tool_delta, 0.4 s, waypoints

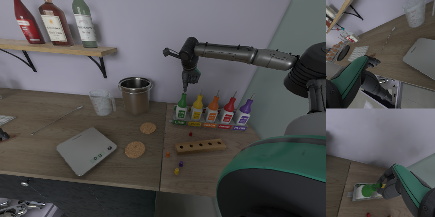R 133 241 566, -1 100 3, 51 -2 86, 1, tips 10 34 124, 17 55 125, 7 45 63, -10 43 56, -21 41 51. L -473 321 215, 0 100 0, 58 0 -81, 96, tips 15 12 123, 21 -106 124, 4 -106 125, -13 -107 122, -28 -104 102. Base. Head -36 29. Camera 474, 3 56 83, 100 -6 0

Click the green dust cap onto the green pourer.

R499501500500500501503t500498500i500502501m500500501r500500500l500500500 L500500500 B500500500
